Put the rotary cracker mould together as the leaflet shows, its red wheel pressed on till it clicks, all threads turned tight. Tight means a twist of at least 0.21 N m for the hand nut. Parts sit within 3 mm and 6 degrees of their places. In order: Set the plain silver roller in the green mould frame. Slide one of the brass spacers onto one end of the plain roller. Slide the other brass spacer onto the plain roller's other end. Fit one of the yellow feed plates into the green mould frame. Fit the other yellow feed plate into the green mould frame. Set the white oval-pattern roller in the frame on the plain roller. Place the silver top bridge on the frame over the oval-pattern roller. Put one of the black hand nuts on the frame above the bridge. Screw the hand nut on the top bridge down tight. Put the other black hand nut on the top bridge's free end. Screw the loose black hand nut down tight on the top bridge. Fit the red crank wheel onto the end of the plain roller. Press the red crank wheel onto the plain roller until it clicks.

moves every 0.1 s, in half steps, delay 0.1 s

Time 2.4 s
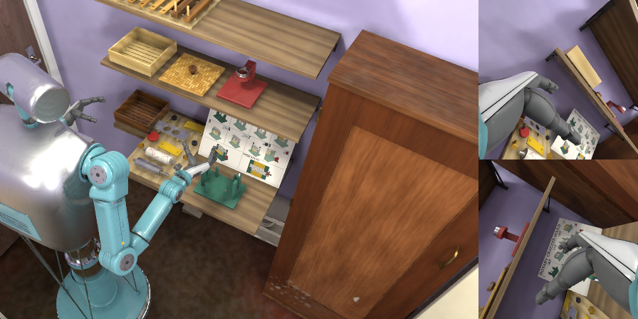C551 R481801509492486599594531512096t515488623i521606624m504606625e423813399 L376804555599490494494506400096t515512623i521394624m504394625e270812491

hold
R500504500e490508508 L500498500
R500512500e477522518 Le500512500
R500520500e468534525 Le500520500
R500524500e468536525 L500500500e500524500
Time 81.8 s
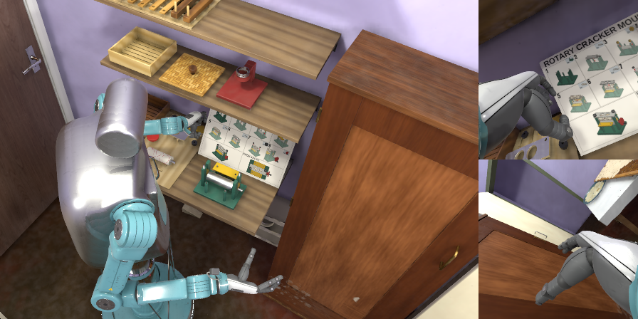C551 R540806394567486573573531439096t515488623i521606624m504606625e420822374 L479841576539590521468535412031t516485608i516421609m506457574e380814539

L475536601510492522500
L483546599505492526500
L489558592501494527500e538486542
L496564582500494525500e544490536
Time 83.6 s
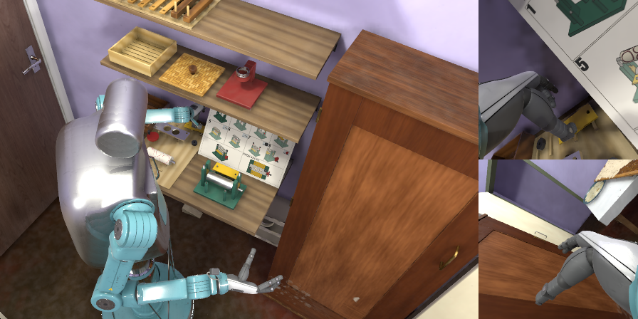C551 R540806394567486573573531439096t515488623i521606624m504606625e420822374 L475861606510596526465528411088t516508624i519397624m504413625e391810551

Lt500505499i502498499m500481500
Li501498499
Lm500495500
Lt499497501i500500501m500501500
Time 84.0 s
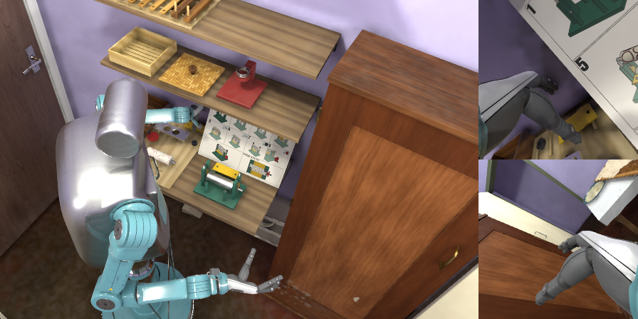C551 R540806394567486573573531439096t515488623i521606624m504606625e420822374 L475861606510596526465528411096t516512623i521395624m504395625e391810551

L500504500496500501500t499489501i500512501m500508500
L500510500494500502500t500484501i500517501m500512500
L501514502492500503500t500487500m500512500
L503518503491500503500t500489500i500511500m500512500
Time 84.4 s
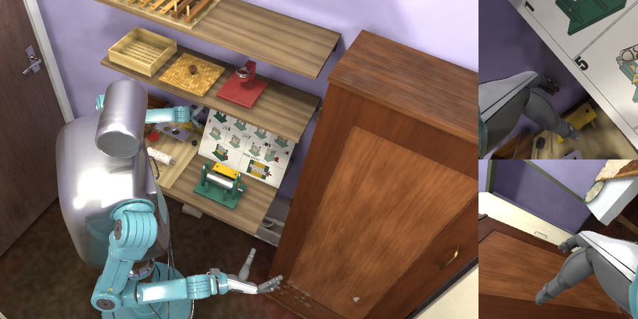C551 R540806394567486573573531439096t515488623i521606624m504606625e420822374 L475862606509597523465525410079t515500624i521409625m504404625e392810551

L503520503489500504500m500512500
L501520502489500504500t500493500i500506500m500511500
L501518502491500503500t500495500i500504500m500505500
L501518502491500503500t500496500i500503500m500503500
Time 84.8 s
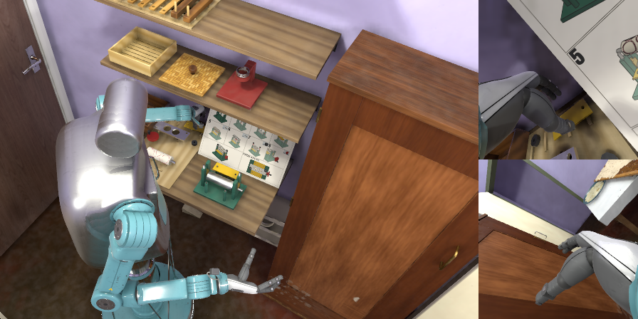C551 R540806394567486573573531439096t515488623i521606624m504606625e420822374 L475867606506599516464517408058t515490624i521417625m504418625e395810552

L501518502491500503500i500503500m500501500
L501516502492500503500t500491500i500507500m500504500
L501516502492500503500t500498500i500502500m500501500
L500516500492500503500t500501500i500498500
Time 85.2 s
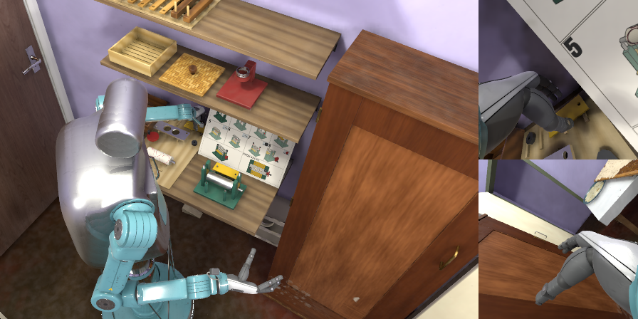C551 R540806394567486573573531439096t515488623i521606624m504606625e420822374 L475870607504599510464510407047t515484624i521423625m504421625e397810553

L502514499494500502500
L500516500t500502500i500498500m500499500
L501516502
L501516502
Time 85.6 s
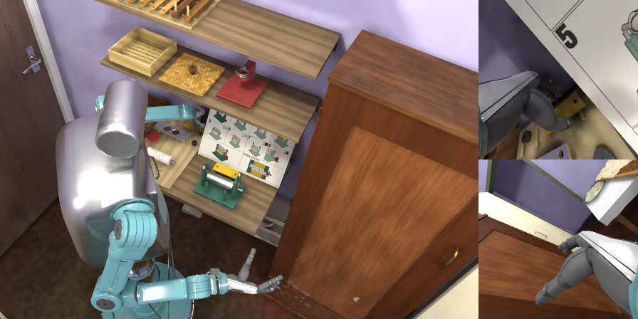C551 R540806394567486573573531439096t515488623i521606624m504606625e420822374 L475874607503600506464507407052t515487624i521420625m504420625e399810553

L501514502
L500512500
L500512500
L500510500
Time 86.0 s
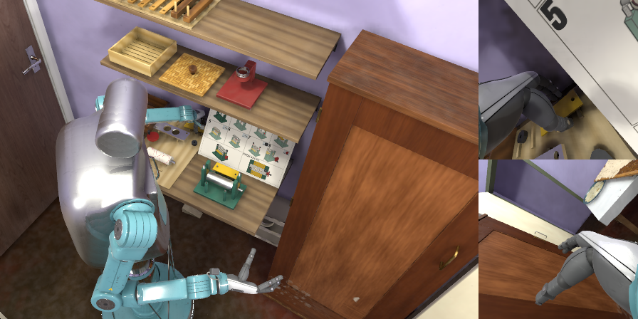C551 R540806394567486573573531439096t515488623i521606624m504606625e420822374 L475877607503600506464507407052t515487624i521420625m504420625e400811552

L500508500
hold
hold
hold
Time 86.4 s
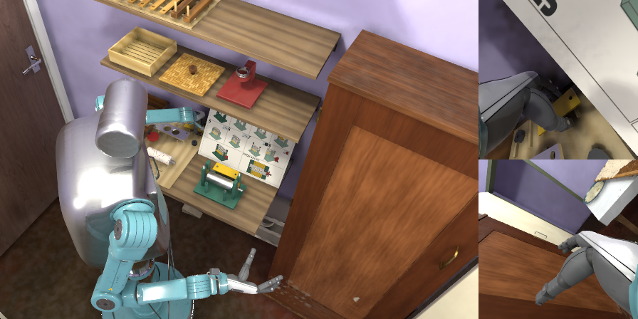C551 R540806394567486573573531439096t515488623i521606624m504606625e420822374 L475878607503600506464507407051t515486624i521420625m504420625e400812552

hold
Lt500496500i500503500m500503500
Lt500495500i500505500m500505500
Lt500495500
Lt500495500i500505500m500505500
Lt500496500i500505500m500505500
Lt500501500i500499500m499500500
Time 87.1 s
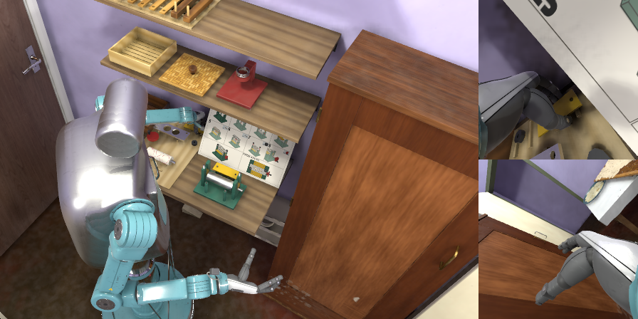C551 R540806394567486573573531439096t515488623i521606624m504606625e420822374 L475878607503600506464507407041t515482625i521426625m504426625e400812552

Lt500492498i500503499m500501499
Lt501484497i500508499m500503499
L499492498t501480496i499512498m501506499
L494466489m500507498
L488444472t501481496i499514497m500509498
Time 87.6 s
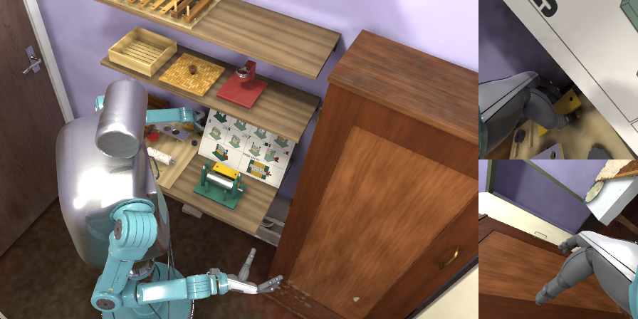C551 R540806394567486573573531439096t515488623i521606624m504606625e420822374 L475877606503600506464507407039t515479624i521426625m504425625e399811552

L478444442e446488502
L472456417502502499500
L472464404m501507498
L474470399502502499500
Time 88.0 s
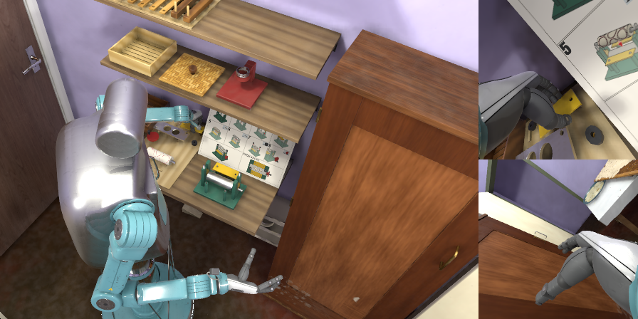C551 R540806394567486573573531439096t515488623i521606624m504606625e420822374 L470866593504600508463508407039t515480624i521426625m504426625e387810550

L477474396502502499500
L481476394502502499500e471512465
L486480395502502499500e480514465
L488482394503502501500e487518460
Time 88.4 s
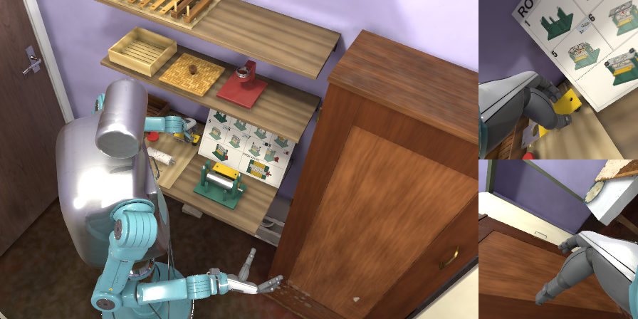C551 R540806394567486573573531439096t515488623i521606624m504606625e420822374 L466859569505599510462511408039t515480624i521426625m504426625e380812542

L491482393502502499500e493524456
L494484394502502499500e500526451
L498486393502502499500e507528447
L504486393502502499500e517528444
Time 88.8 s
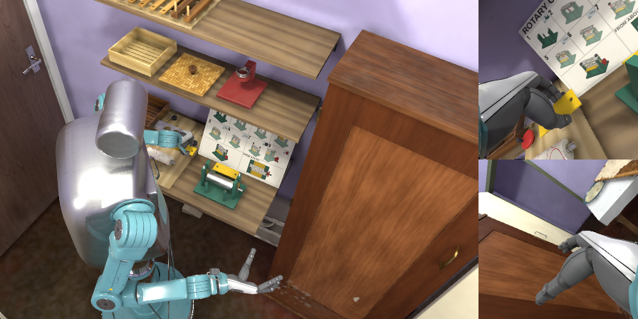C551 R540806394567486573573531439096t515488623i521606624m504606625e420822374 L464856549505599511461513409039t515480624i521426625m504426625e380818532

L508486394502502499500e524530439
L515488394502502499500e531530435
L524490395502502499500e538530426
L533492398502502499500e546528417
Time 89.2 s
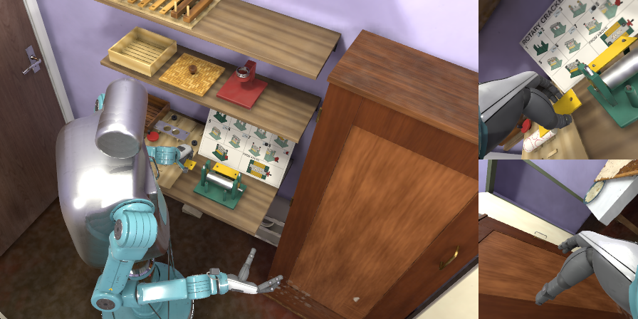C551 R540806394567486573573531439096t515488623i521606624m504606625e420822374 L467853524506599513460515410039t515480624i521426625m504426625e386824518

L546494406502502499500
L560496414502502499500
L576498432502502499500
L591502452502502499500
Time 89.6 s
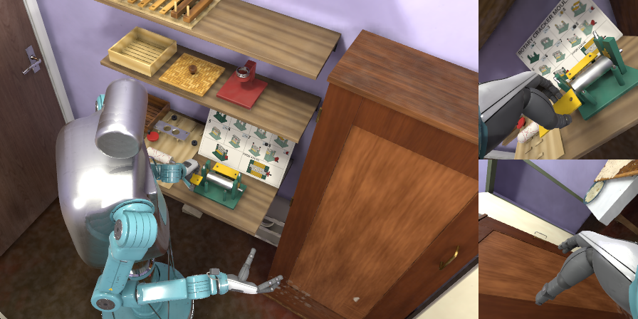C551 R540806393567486573573531439096t515488623i521606624m504606625e420822374 L477852507507599515459517410039t515480624i521426625m504426625e400828503

L600506479502502499500e594500477
L599508500501502497500e592496503
L580516511e569496517
L553520512499502498500e546496523
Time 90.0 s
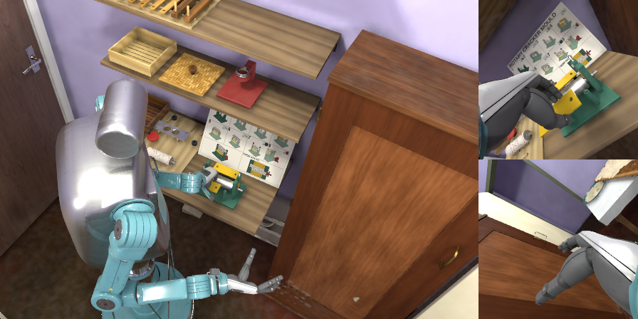C551 R540806394567486573573532439096t515488623i521606624m504606625e420822374 L499854504508598517458519411039t515480624i521426625m504426625e419828501

L524514509
hold
hold
L500500500
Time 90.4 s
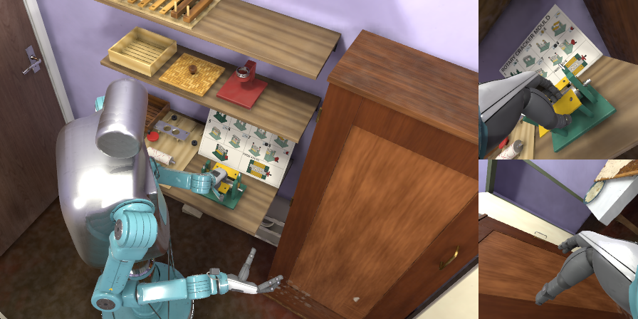C551 R540806394567486573573531439096t515488623i521606624m504606625e420822374 L503856505508598517457519411039t515480624i521426625m504426625e421827503

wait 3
L500502500501500502500
L500508500501500504500
L500512500500500506500
L502512499
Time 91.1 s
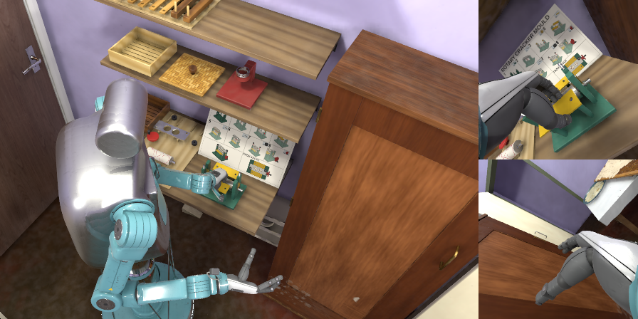C551 R540806394567486573573531439096t515488623i521606624m504606625e420822374 L503858505506598517457518412039t515480624i521426625m504426625e422827503

L502510499
L500510500
L498510501
L500510500501500502500
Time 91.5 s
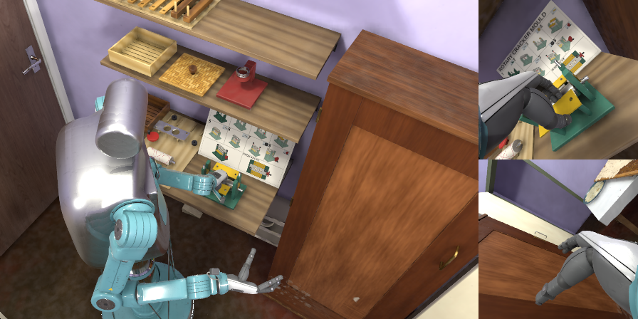C551 R540806394567486573573531439096t515488623i521606624m504606625e420822374 L503859505505598517457517411039t515480624i521426625m504426625e422827502

L500508500
L500504500
L500502500
hold
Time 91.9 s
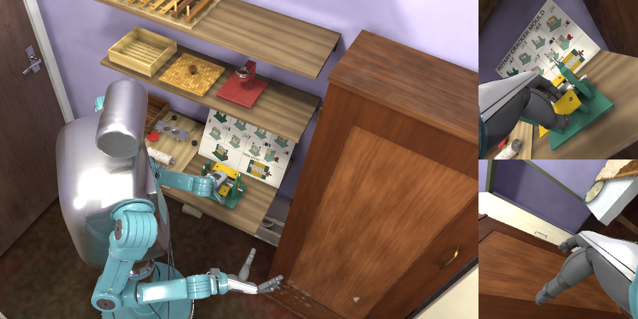C551 R540806394567486573573531439096t515488623i521606624m504606625e420822374 L503861505504598517457517412039t515480624i521426625m504426625e422827502

hold
L500500500t501483497i500511498
Lt500493499i500505499m500503499
Lt500501500i500499500m500499500
Lt500501500
Lt500501500i500498500m500498500
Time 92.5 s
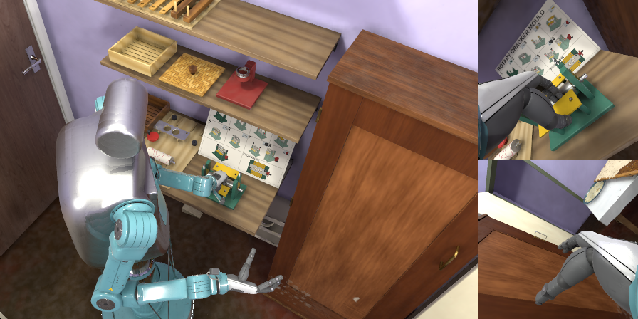C551 R540806394567486573573531439096t515488623i521606624m504606625e420822374 L503861505505598517457517412043t515482624i521425625m504424625e422827502

Lt500502500i500498500m500498500
Lt500503500i500496500m500496500
Lt500503500i500497500m500498500
hold
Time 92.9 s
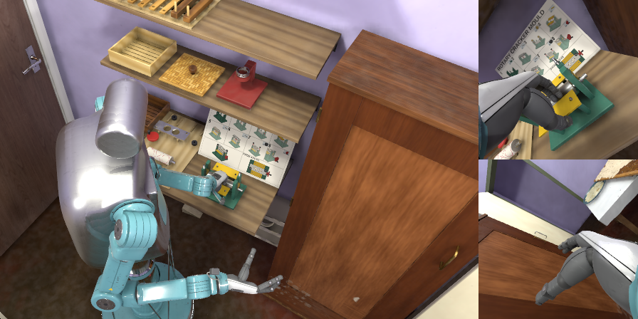C551 R540806394567486573573531439096t515488623i521606624m504606625e420822374 L503861505504598517457517412049t515485624i521421625m504421625e422827502

hold
L500498500
L494474502500500494500
L487440506502500487500
L472422516506500479500
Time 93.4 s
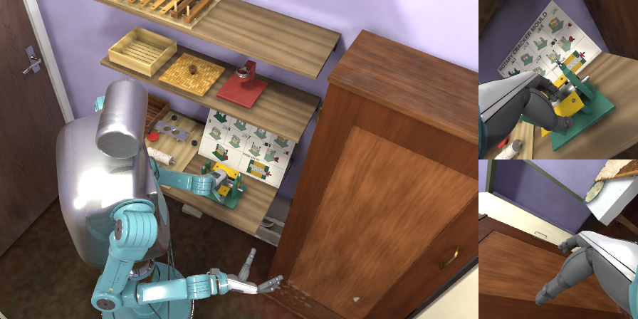C551 R540806394567486573573531439096t515488623i521606624m504606625e420822374 L502855506509598517457520412049t515485624i521421625m504421625e420827503

L456420527508498474500e453506535
L439432538511498475500e436504549
L426450548513498481500
L417472553513500489500e408494546
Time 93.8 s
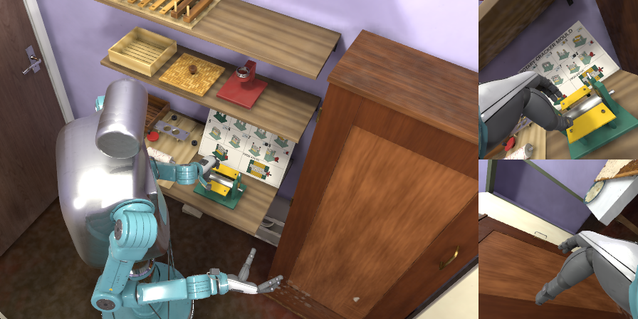C551 R540806394567486573573531439096t515488623i521606624m504606625e420822374 L488840515526593525463534413049t515485624i521421625m504421625e407828512

L414490557513498494500e395486533
L414506559512498498500e396478535
L416516558511498502500e404468547
L418524557509498508500e416460556
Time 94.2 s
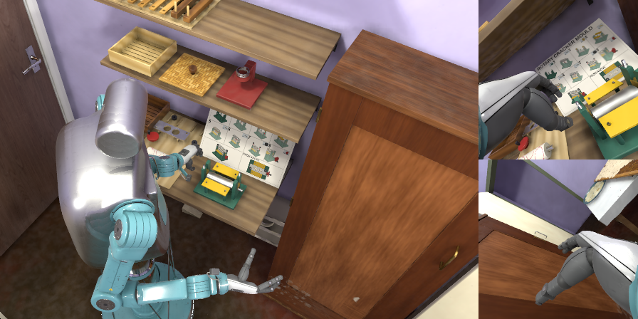C551 R540806393567486573573531439096t515488623i521606624m504606625e420822374 L472841526527591532464540416049t515485624i521421625m504421625e386824521

L420530557506498511500
L420536557504500513500
L421538554502500512500
L421540554499500511500
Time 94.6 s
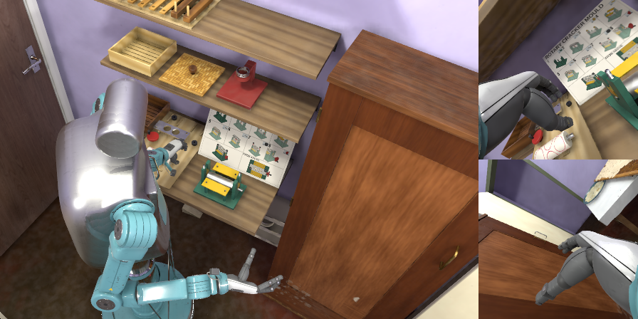C551 R540806394567486573573531439096t515488623i521606624m504606625e420822374 L455848538520592535461540417049t515485624i521421625m504421625e369812532

L423544553501498508500e447430556
L423544553
L423544553504500499500e466428549
L429540547506500498500e477438544
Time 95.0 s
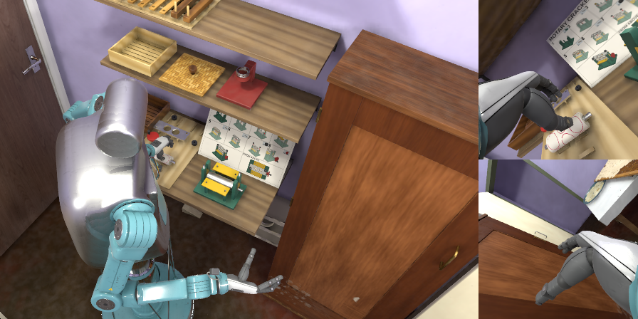C551 R540806394567486573573531439096t515488623i521606624m504606625e420822374 L439857549517592535460539417049t515485624i521421625m504421625e360797544

L441532539506500498500
L464518525
L485506511
hold
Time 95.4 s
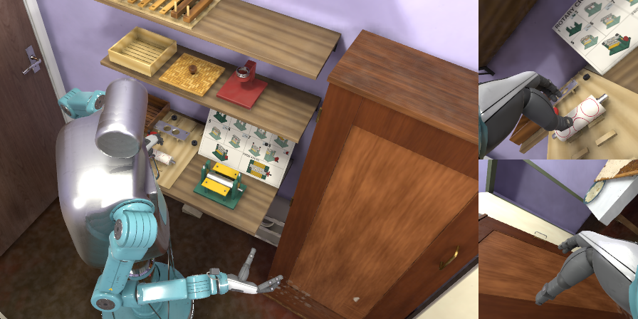C551 R540806394567486573573531439096t515488623i521606624m504606625e420822374 L430861555518591538460542418049t515485624i521421625m504421625e358790548

hold
hold
L503526501494498502500t500502500i500498500m500498500
L504550505489498506500
L505556509489500506500
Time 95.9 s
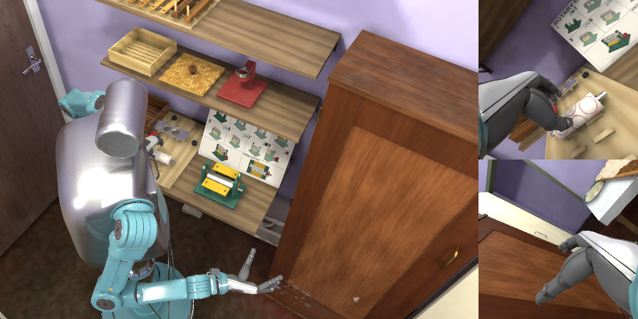C551 R540806393567486573573531439096t515488623i521606624m504606625e420822374 L431866555516592534460538417052t515486625i521420625m504420625e358792547

L505548509492500503500
L505538509
L504528507
L501516504e508506504
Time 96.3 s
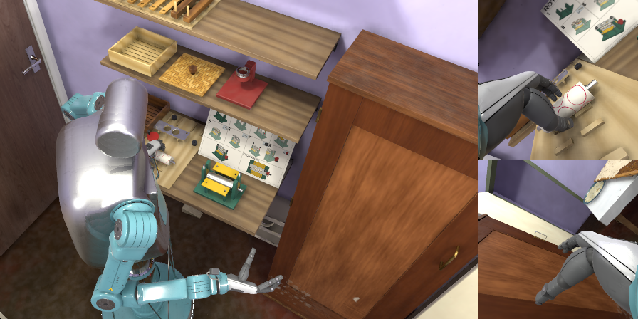C551 R540806394567486573573531439096t515488623i521606624m504606625e420822374 L432875557515594531460535415053t515487625i521419625m504419625e360796545

L501506502
hold
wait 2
Lt500494500i500505500m500505500
hold
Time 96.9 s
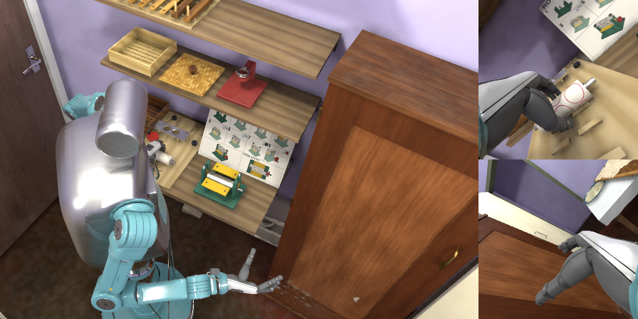C551 R540806393567486573573531439096t515488623i521606624m504606625e420822374 L432876557515594531460535415053t515487624i521419625m504420625e361796546

Li500505500m500505500
Lt500496500i500505500m500505500
Lt500496500i500505500m500501500
Lt500499500i500499500m500499500
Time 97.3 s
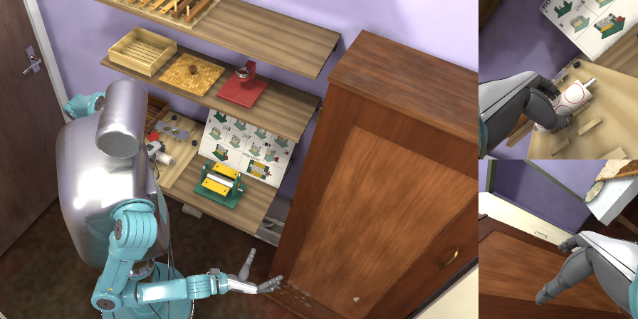C551 R540806394567486573573531439096t515488623i521606624m504606625e420822374 L432876557515594531460535415041t515481625i521425625m504425626e361796546

Lt501486498i500508499m500504499
Lt503472492i499517496m500510497
Lt504462486i499525492m500514495
hold
L504480501t504463486i500527492m500515496
